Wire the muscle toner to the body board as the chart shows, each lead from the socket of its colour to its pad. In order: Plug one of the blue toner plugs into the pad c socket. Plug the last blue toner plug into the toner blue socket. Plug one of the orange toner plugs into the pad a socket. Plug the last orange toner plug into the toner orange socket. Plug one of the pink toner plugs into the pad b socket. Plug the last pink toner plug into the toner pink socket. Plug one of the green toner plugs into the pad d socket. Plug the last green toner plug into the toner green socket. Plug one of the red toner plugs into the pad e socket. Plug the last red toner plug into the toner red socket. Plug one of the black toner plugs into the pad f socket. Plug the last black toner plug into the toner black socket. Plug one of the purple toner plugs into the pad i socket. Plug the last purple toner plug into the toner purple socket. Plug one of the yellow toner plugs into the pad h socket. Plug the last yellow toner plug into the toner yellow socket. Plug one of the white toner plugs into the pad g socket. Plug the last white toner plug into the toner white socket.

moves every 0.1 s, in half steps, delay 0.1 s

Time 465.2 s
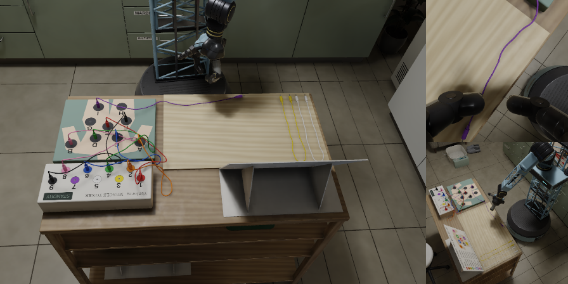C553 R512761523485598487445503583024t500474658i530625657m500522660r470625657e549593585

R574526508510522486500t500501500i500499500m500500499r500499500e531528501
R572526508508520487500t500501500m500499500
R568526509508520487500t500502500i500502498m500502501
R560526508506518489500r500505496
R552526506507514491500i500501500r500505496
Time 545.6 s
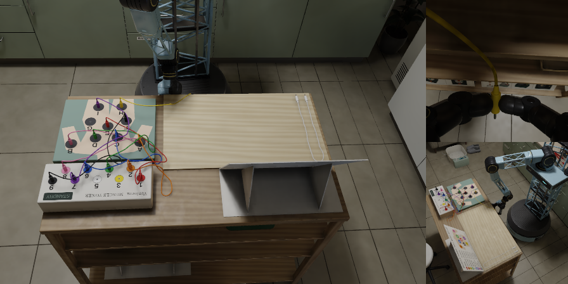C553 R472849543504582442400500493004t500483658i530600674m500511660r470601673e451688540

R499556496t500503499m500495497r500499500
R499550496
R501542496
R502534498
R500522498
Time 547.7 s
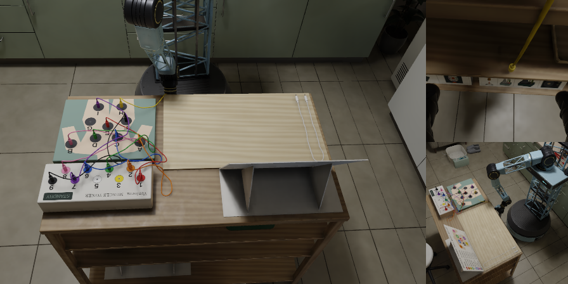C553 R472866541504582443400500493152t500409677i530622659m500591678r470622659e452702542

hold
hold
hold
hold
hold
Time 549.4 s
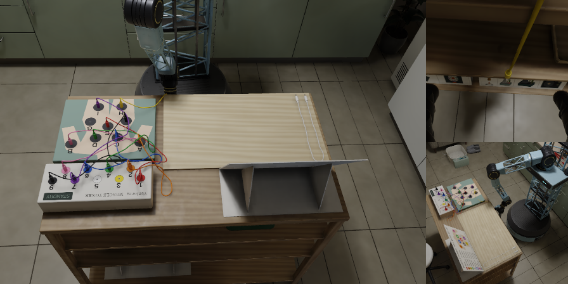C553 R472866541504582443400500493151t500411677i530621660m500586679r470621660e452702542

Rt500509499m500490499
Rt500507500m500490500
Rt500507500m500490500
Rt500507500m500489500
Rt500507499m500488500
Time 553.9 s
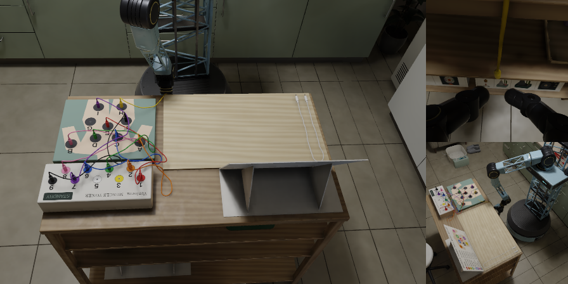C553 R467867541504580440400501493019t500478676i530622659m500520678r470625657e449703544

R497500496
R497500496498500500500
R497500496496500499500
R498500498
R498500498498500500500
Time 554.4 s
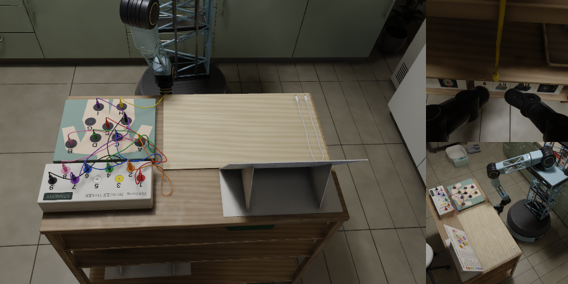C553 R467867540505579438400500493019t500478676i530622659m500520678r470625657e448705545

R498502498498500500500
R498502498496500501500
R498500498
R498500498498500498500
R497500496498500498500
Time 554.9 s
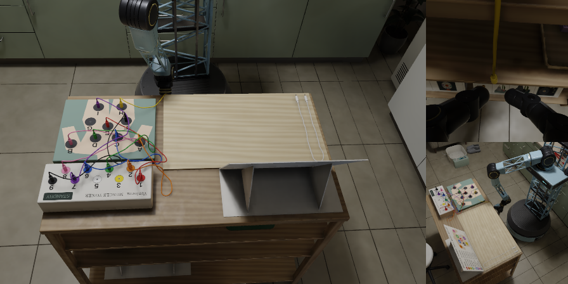C553 R466867539504577436400500493019t500478676i530622659m500520678r470625657e447706545

R497502496496500501500
hold
R498500498498500500500
R497500496498500498500e504502499
R497500496496500499500e504508501
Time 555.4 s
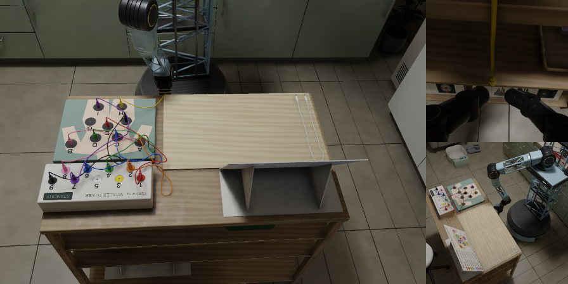C553 R465867538504575435400500493019t500478676i530622659m500520678r470625657e447707546

Re498506502
R497500496
R497500496498500500500
hold
R500500500498500500500
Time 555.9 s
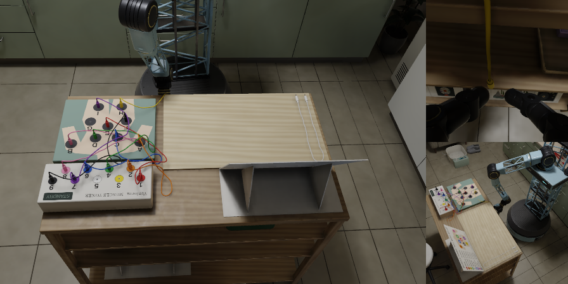C553 R465867538505574433400500493019t500478676i530622659m500520678r470625657e447708546

hold
R500502500
hold
R500500500
hold
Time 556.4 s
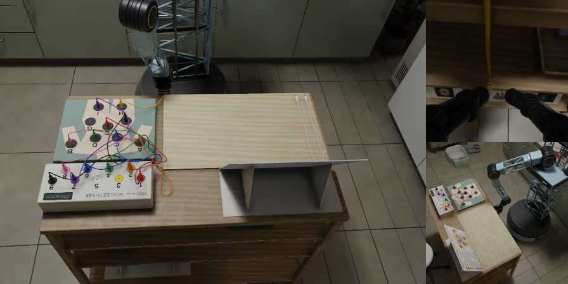C553 R465868537505573432400500493019t500478676i530622659m500520678r470625657e447709546

hold
R501502496498500500500
R505504491498500502500
R510510486499500504500
R515514479497498507500
R515516477497498509500
R511514480
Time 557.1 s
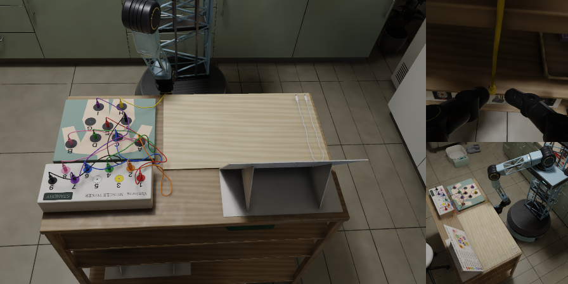C553 R467870533503572431400496492019t500478676i530622659m500520678r470625657e451711546

R506512485498500502500
R502508489
R501504494
R500502498
hold
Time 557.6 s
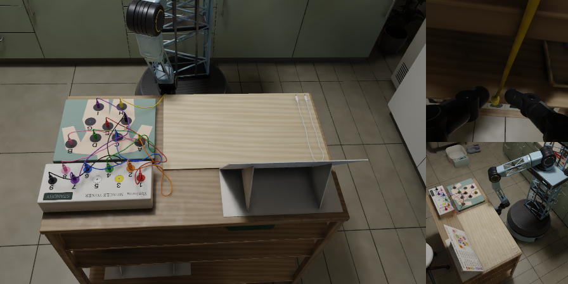C553 R468872530501572430400494492019t500478676i530622659m500520678r470625657e452713546

Rt500502500i500503497m500498500
Rt500505500m500496500
Rm500495500
Rt500505500i500503497m500495500
Rt500505500m500495500
Rt500505500m500495500
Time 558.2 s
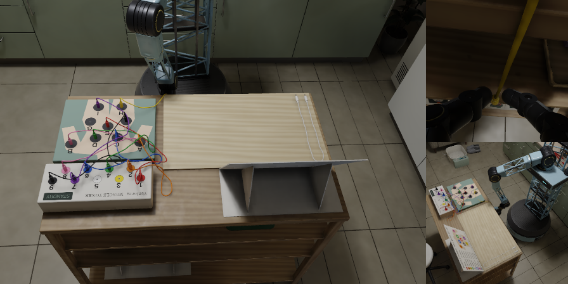C553 R468873530501572430400494492010t500482676i530621660m500516678r470625657e452713546

Rt500505500m500495500
Rt500505500m500495500
Rt500502499m500496499r500499500
Rt500506497i500501499m500491496r500496504
Rt500509496i500496503m500487494r500493506
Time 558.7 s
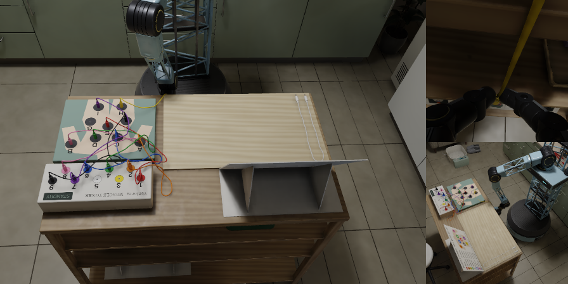C553 R468873530501572430400494492002t500486676i530621660m500512679r470624658e452713546

Ri500493506r500492506
Ri500492506r500491508
Ri500495504r500493505
Ri500496503m500487495r500496503
Ri500496503r500495503
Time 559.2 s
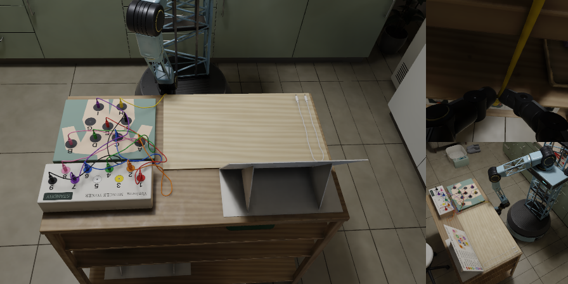C553 R468873530501572430400494492001t500487676i530611668m500511678r470611668e452713546

Rt500509497i500497502r500495503
R500498502r500497502
R501496504r500496502
R500492510
R499486518
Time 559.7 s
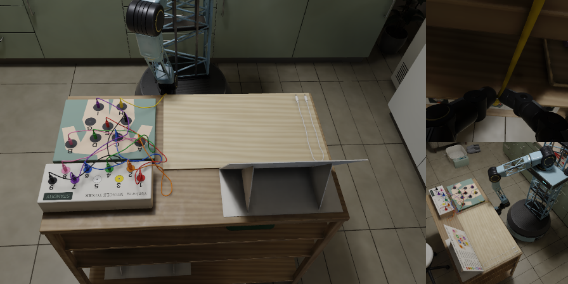C553 R468872531501572430400494492001t500487676i530605672m500511678r470605672e452713546

R498480527r500496502
R497474533r500495502
R496470537e499486496
R495466541r500496502
R493460544r500496502
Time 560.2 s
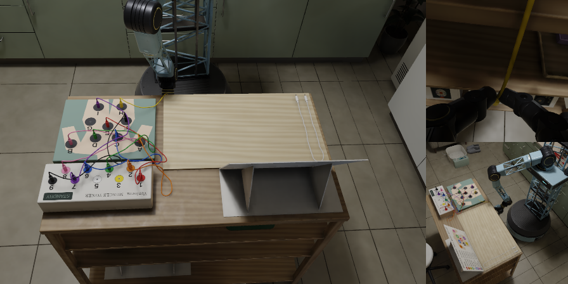C553 R467866538501572430400494492001t500487676i530605672m500511678r470599675e451710545

R484452541
R477444532
R471436523
R462428514
R455420507e474428492
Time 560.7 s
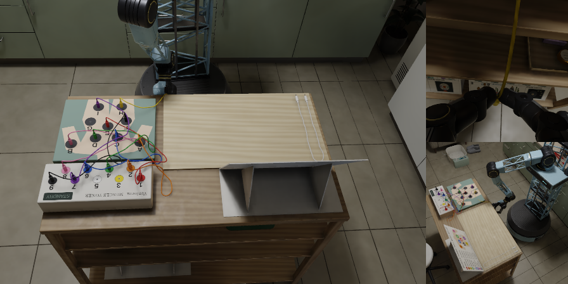C553 R462850549501572430400494492001t500487676i530605672m500511678r470595676e444697544

R449414500e476416492
R445410497
R442408495
R444406493
R448408492e481400507
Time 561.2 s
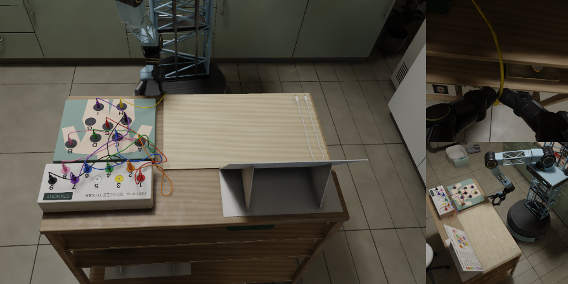C553 R447826549501572430400494492001t500487676i530605672m500511678r470595676e436671544

R454408489
R463410484
R472412480
R480414477e509396517
R489414471e521396517
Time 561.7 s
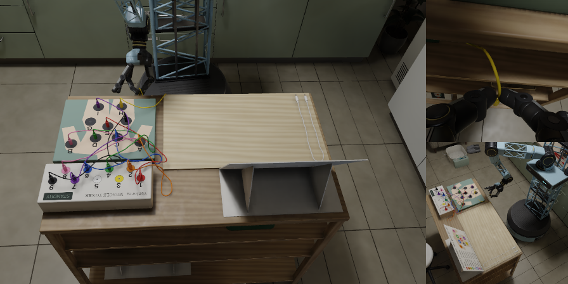C553 R437801545501572430400494492001t500487676i530605672m500511678r470595676e435643548

R497414468
R498414464
R500414462
R501412457
R502410453e542392544
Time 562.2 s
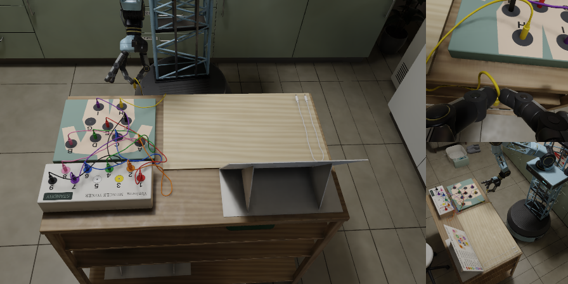C553 R436780537501572430400494492001t500487676i530605672m500511678r470595676e440619554

R500408449
R501408447
R501412443500502500500
R500418439500504500500
R501428433500508502500
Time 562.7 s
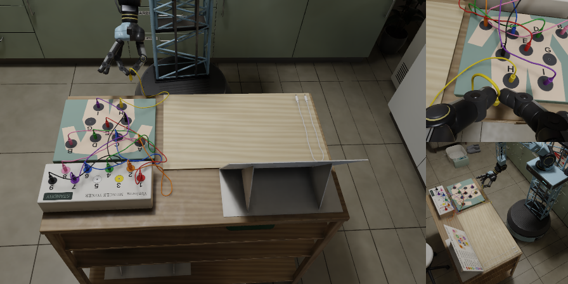C553 R436753521501572430400494493001t500487676i530605672m500511678r470595676e453587571

R502440427498514500500e550454530
R503454420498520500500e555474513
R502468415498524500500e561488498
R503482406498530502500
R504492402498534502500
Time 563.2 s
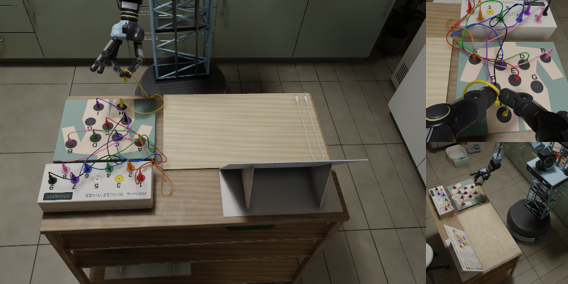C553 R436739500489571430401495510001t500488676i530605672m500511678r470595676e468581574

R506498402498536502500
R503500404498538502500
R503502408498536502500
R506502412496534503500e617554459
R505500416496532503500e623564462
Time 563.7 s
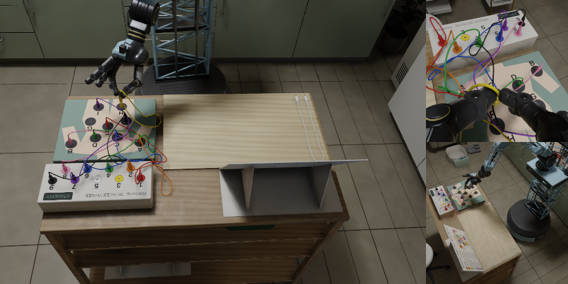C553 R436739476469571436408495539001t500488676i530605672m500511678r470595676e486588565

R503500420498530502500e628574465
R502500425498528502500
R503500431496526503500
R502500439499522504500
R501500445499520504500
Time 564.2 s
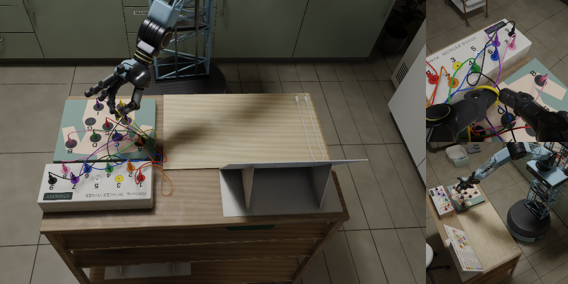C553 R436739455454570446422496562000t500488676i530605672m500511678r470595676e515606556

R501500445498520502500
R501500443496520503500e581622485
R502500441497520505500e558618484
R502502441498522502500e533614480
R500506439498522502500e517616479
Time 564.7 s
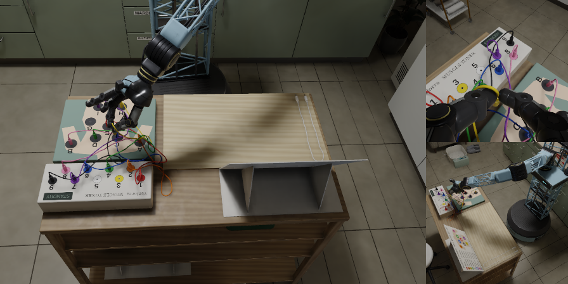C553 R436739440444569455435496576000t500488676i530605672m500511678r470595676e537636551

R500514435498520502500
R499522433498520502500
R500530435498518500500
R499538443498512500500
R499542458498506500500
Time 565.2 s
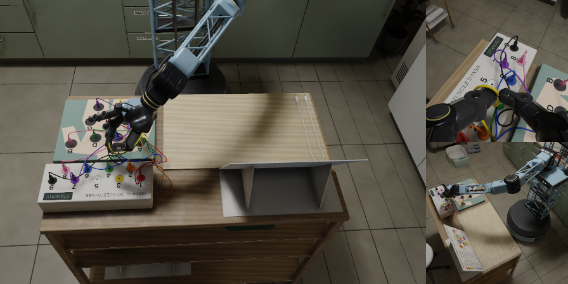C553 R436744423435569467452496587000t500488676i530605672m500511679r470595676e533665544

R499544470498502500500
R498538478
R500532486498500500500
R501522492
R501512494
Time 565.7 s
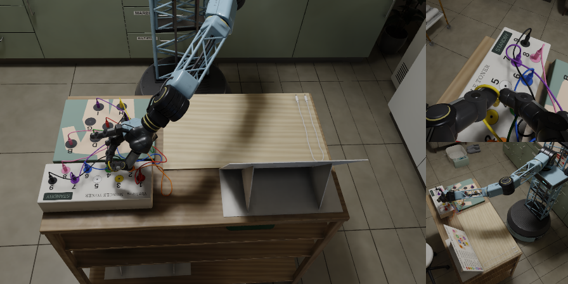C553 R436755415433568469455497589000t500488676i530605672m500511679r470595676e522680540

hold
hold
hold
R500500500
R500504502
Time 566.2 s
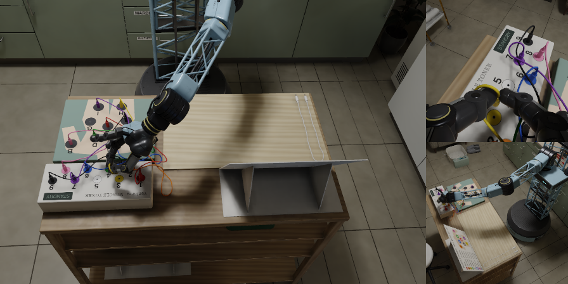C553 R436756414434568469455497589000t500488676i530605672m500511679r470595676e522680540

R503508504
R509514505
R515524506502500500500
R515528508
R511526506
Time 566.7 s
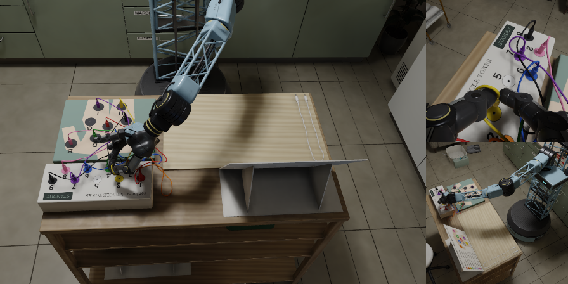C553 R438760415434568469455496589000t500488676i530605672m500511679r470595676e523683541

R505522503
R502518502
R500516500
R500512500
R500508500
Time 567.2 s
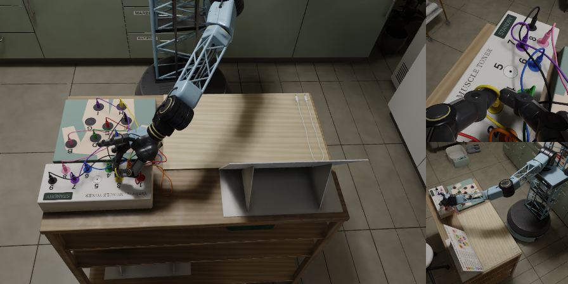C553 R440765416434568469455496589000t500488676i530605672m500512679r470595676e523686541

R500506500
hold
hold
R500508500
R500512500500502500500
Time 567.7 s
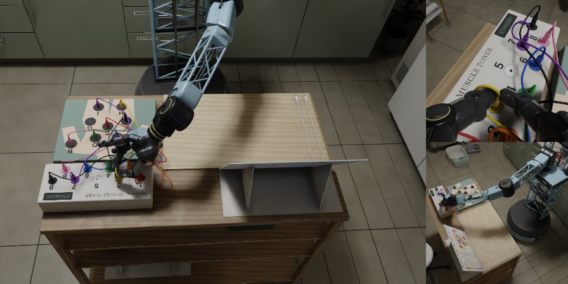C553 R440766416434568469455496589001t500488676i530605672m500512679r470595676e523686541

R500514500
R498516500
R498522500500500502500
R498526500
R498528502
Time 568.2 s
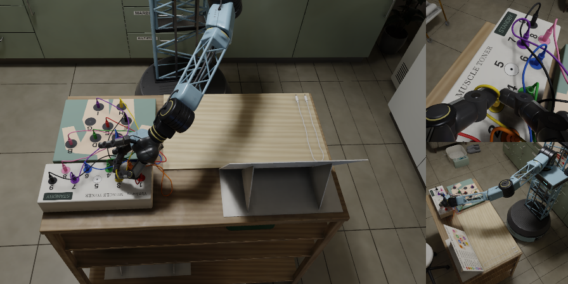C553 R440767416433567470456496590000t500488676i530605672m500512678r470595676e522688541

R498524500
R498528500
R498530500
hold
hold
